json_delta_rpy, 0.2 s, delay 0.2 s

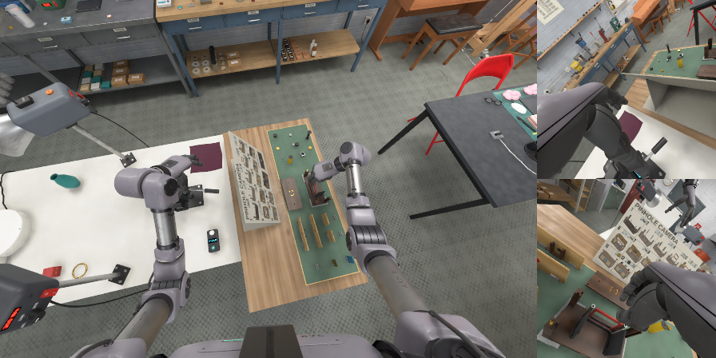R 499 -245 148, 0 8 -100, -14 99 8, 15, tips 15 32 124, 22 62 126, 5 62 125, -11 40 66, -27 37 59. L 480 270 319, 0 0 -100, -94 34 0, 96, tips 15 12 123, 26 -105 124, 5 -106 125, -16 -106 122, -40 -102 103. Base. Head -3 69. Camera 216 -3 939, 36 -2 -93, -5 -100 0

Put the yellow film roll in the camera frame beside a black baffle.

{"base": {"forward": 2.3, "left": -1.0, "turn_left": 0.4}}
